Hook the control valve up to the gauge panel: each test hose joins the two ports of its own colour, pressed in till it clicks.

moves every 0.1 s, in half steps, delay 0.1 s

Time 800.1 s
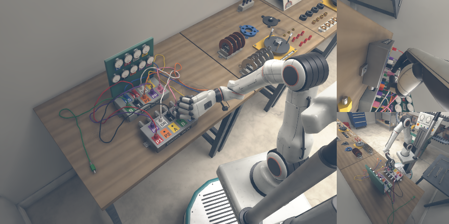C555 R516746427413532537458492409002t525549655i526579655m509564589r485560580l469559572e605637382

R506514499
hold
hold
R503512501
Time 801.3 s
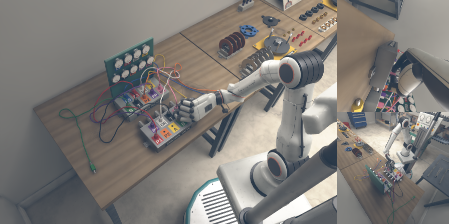C555 R517750428413532537458492409000t520551653i526580657m509564589r485560580l469559572e604639386

R516496495t500499500i500501500
R525484491500500500500t500498500i499501500
R538476497499498491500t501498500i500501499
R547478508494494480500t501495500i499505499m500499503r500499502l500499502
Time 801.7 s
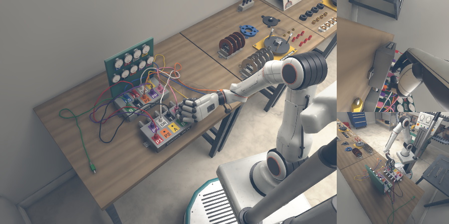C555 R521749426413533537458492409003t520549654i525582657m509564589r485560580l469559572e606638384

R552484526491492468500t502490501i499511499m500498509r500499505l501497504
R553492540489490455500t502489502i498512500m500497511r500499505l501497508
R553496551488490446500t502494501i499508500m500499510r500498509l501499505
R554498556487490442500t502498500i500503500m500500507r500499507l500500502
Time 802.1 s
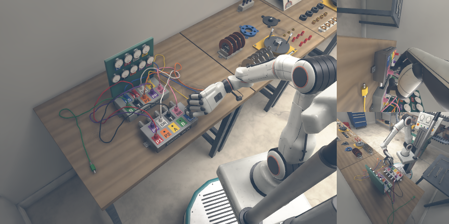C555 R533748432423557528463497407018t522538655i524594657m509561599r486558586l469556579e610634377

R554500556487490442500m500501504r500499506l501500502
R553502559486492440500m500501502
R553502559486492440500r500500502l501500502
R555502558486490440500m500500501l500500503
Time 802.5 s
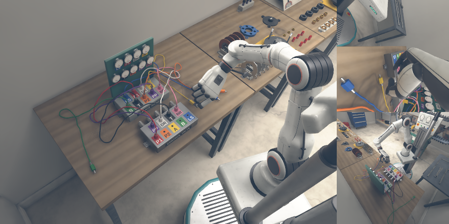C555 R546749444452586516470501405020t524538655i524596657m509562605r486557593l470556581e608636381

R554504556487490442500
R551504555489490441500
R554504556489490441500l501499501
R554506556489490441500
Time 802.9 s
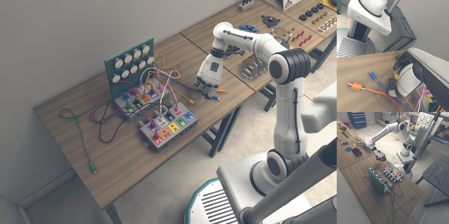C555 R559751456492600504479502402020t524538655i524596657m509562605r486557594l469556584e601645395

R552510553488490444500
R549514547489490448500
R542518537492492458500
R532522525497494469500
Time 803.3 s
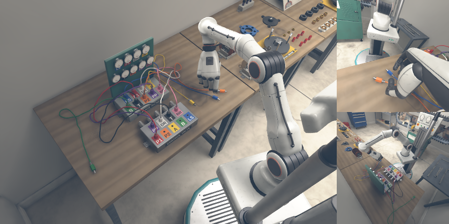C555 R572753466530595495486500401020t524538655i524596657m509562605r486557594l470555584e592662410

R517520513498496482500
R509514504
R506506501
R503502498502500499500
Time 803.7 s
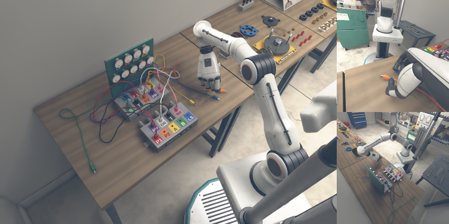C555 R576757469540592494488499401020t524538655i524596657m509562605r486557594l470555585e589670415

R502500499
hold
R502500499t500503500i500497500
R508516497t500505500i500495500
R512532497i500495500
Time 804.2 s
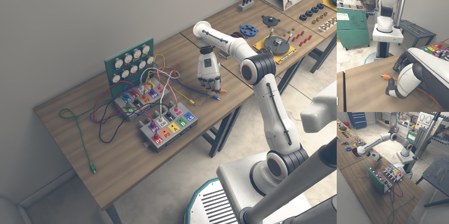C555 R576757469540591495488500401020t524538655i524596657m509562605r486557594l470555584e589670415

R517540497i501495500
R517536497t501502500i501495500
R515526498t500502500i500495500
R509514499t500503500i500495500
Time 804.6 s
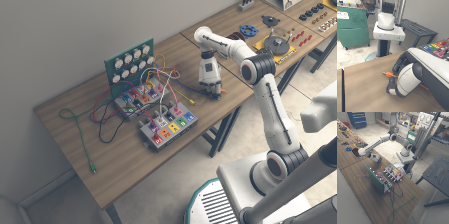C555 R578764468541591495488499401012t524543655i525589657m509562605r486557594l470555585e589672417

R503506498t500503500i501495500
Rt500504500i501494500
Rt500504500i501494500
Rt500503499i500496498
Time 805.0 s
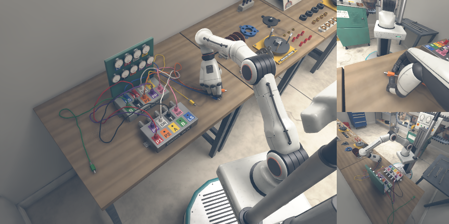C555 R580767468540591495488500401005t525546655i526583657m509562605r486557594l470555585e590672417

R503502498t501513494i502487492m500500497r500501497l500501497
Rt502522489i504479487m500499495r500500496l501500496
Rt503524488i505478486r500500496l501501496
Rt503523489i504479488m500500495r500500496l501501496
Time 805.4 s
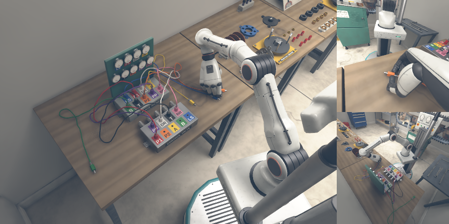C555 R580767468540591495489499401002t525548654i526580656m509561602r486557591l470556582e590672417

Rt502520491i503482490m500500495r500500496
Rt502517493i503484492m500500496r500501496l500501497
Ri498486493m500501496r500501496l500501497
hold
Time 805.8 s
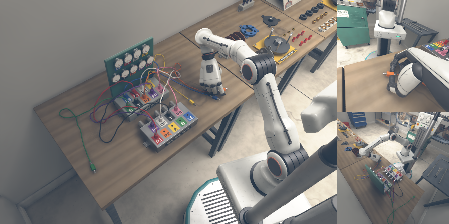C555 R580767469540591495489500401000t524548655i533578655m509561596r486557586l470557577e590672417

R501504497500500500500t503518491i501485492m500501498r499502498
hold
hold
R501498497
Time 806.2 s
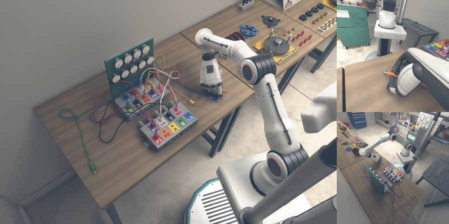C555 R580767468540591495489500401002t525548654i527579656m509562593r486559583l469558575e590671417

R501492497
R497478495499500503500t503519490i502484491
R490462488501500509500t503520490m500501498r500501498l500501499
R474452469503502520500t502517492i501486493m500501497r500501497l500501498
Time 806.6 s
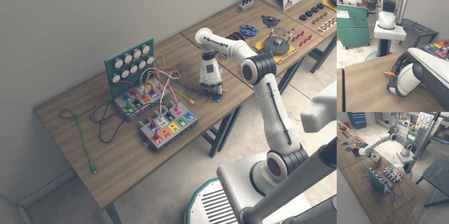C555 R580766468540591495489500401002t525548655i527579656m509562593r486559583l469558575e590670416

R459450450502504529500t502515493i501488495m500501497r500501497l500501497
R444454433502504541500t502517492i502486493r500501498
R428460420504506552500t502519490i503483490
R423464411504506556500t502521489i504480488m500500499
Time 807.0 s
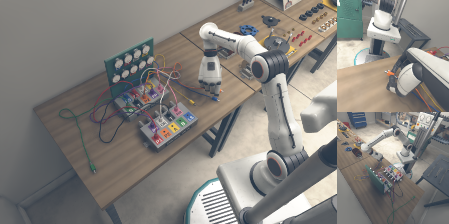C555 R572757460524597497488500401001t525549654i526579657m509564590r486560580l469559573e594656406

R423466411504506559500t503523488i505479487
R420466411502506560500i505478487
R420466411502506560500t503524487m500500501l501500501
R422468410502504560500i505478486
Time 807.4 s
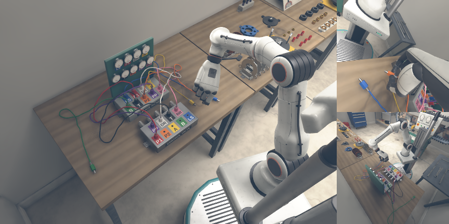C555 R550748440478597502484498401001t526549655i526579657m509564589r486561580l469559572e601640387

R422468410503504562500t503525486i505477485
R423468411502504560500
R423470411502504560500t503526485i505476484
R421470412502504560500
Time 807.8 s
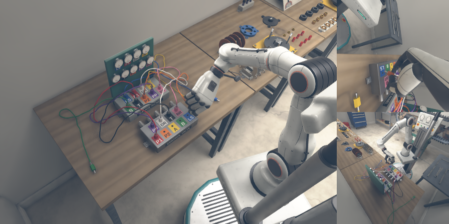C555 R531741420439579506482494402001t526549655i526579657m509564590r486561580l469559573e607633371

R421472412502504560500
R428482422502504553500
R436494439502502544500
R450504461501500532500
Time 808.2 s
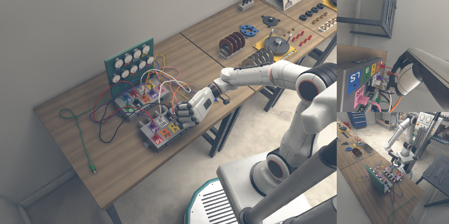C555 R512734402413548511482490402001t526550655i526579657m509564590r486561580l469559573e608631364

R462512477501500521500
R478514490
R487512499
Rt502524487i504477486m500500499l500500499
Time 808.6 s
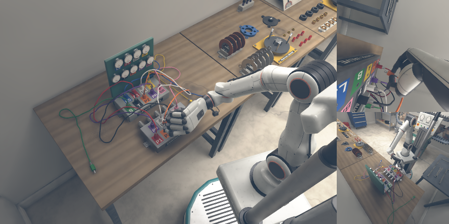C555 R503735397407534513482489402001t526550655i526579657m509564590r486561580l469559573e604633368

Rt501520489i503481488m500501497r499501498l500501498
Rt501516492i502485492m500501496r499501497l500501498
Rt501512494i501489494m500501498r500502498
Rm500500501r500501500
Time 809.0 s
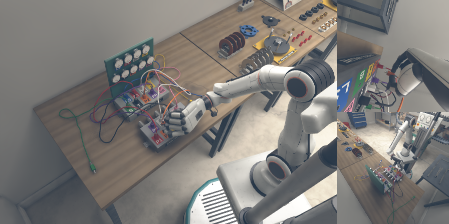C555 R502736397407534512483488402002t525549655i527579657m509565587r485561578l468560571e603633369

Rl501500501
hold
R503508498504500502500
R506522499514500503500
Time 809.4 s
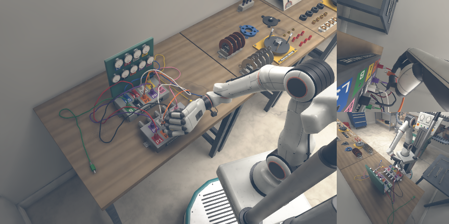C555 R502736397407534512483488402002t526549655i526579657m509565588r486562578l468560571e603633369

R508534497519500504500
R510536496522498505500t501514493i502488493m500499501r500499501l501499501
R508528497517500504500t501516491i503485491
R503512498507500500500t501519490i503483490
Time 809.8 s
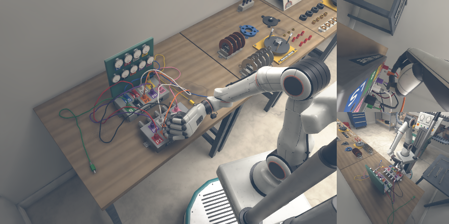C555 R503743396405528515484500401002t526549655i526579657m509564588r486562579l469560572e601634372

R502500499t502521489i503480488
Rr500500499
Rt501516492i501485491m500501498r500501498l500501499
Rt501514493i502488493
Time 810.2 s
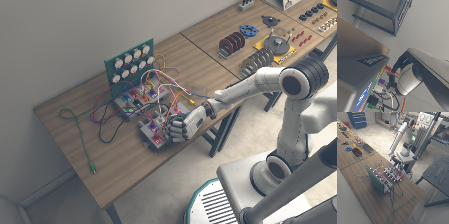C555 R503744396405528516484503401001t525549655i526579657m509564589r486561579l469559572e600634372

Rt501512494i502489494m500501500
Rm500500501r499500500
Rl501499501
Rm500499501r500500501
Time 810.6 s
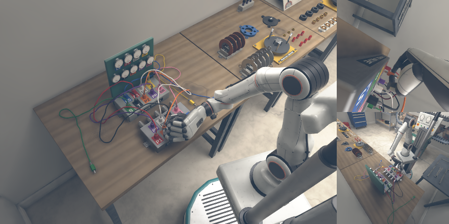C555 R503744396405528516484503401002t525549655i526579657m509565588r485562579l468560571e600634372

R502500499
R502508499502500499500
R504516500502500496500
R504520500
R504518500502502499500
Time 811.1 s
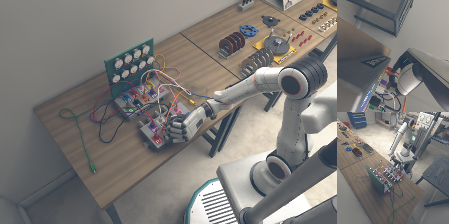C555 R504747396406529516484504401001t525549655i526579657m509564589r486562579l469559572e600635373

R504514500t502514493i503487493
Rt502516492i503485491
R503504501499500498500t503519490i504482489
Rt504521489i504480488
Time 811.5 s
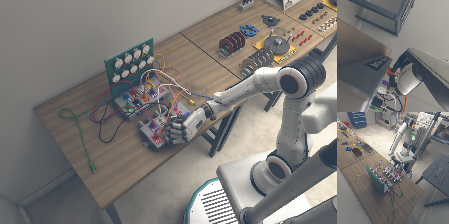C555 R504748396406529517483505402001t524550654i526580657m509564589r486562579l469559572e599635374

Rt504523487i505478486
R503506501t505526486i506475484
R503512501
R504520502
R505524504
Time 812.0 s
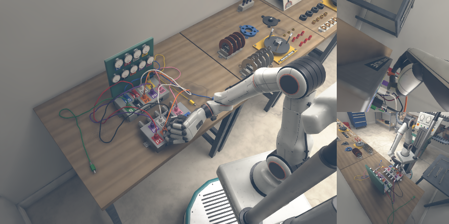C555 R504748396406529517484505401000t523550655i526580658m509564589r486562579l469559572e599635374

R505524504
R505520504
hold
hold
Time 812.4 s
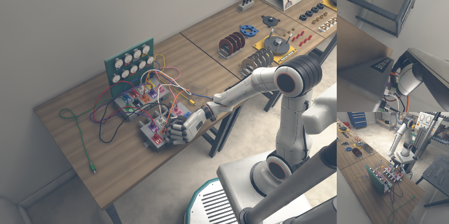C555 R504750397406529517484505401000t521551654i526580658m509564589r486562579l469559572e598636376

R504512502t505517491i504481488
R507506500500500500500t501505498i501494497
R518496498t500499500i500501500
R529482494499500498500t500498500
R544462484496504493500t500498499i500501499
